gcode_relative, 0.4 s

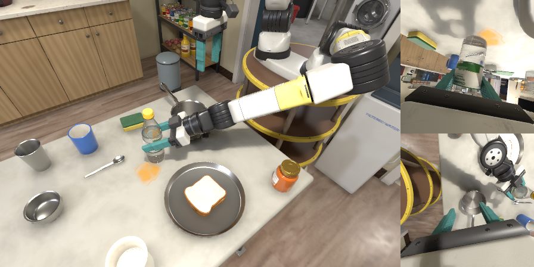R 588 -29 319, 0 0 -100, 97 26 0, 68. L 849 -3 131, 73 -53 -42, 58 81 0, 63. Camera 1010 471 659, -43 -54 -72, -80 60 3

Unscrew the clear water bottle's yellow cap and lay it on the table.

T1 G91 G1 X0.0 Y-0.1 Z0.0
T2 G91 G1 X-0.2 Y0.0 Z1.0 A0.0 B0.0 C0.0 S56.9
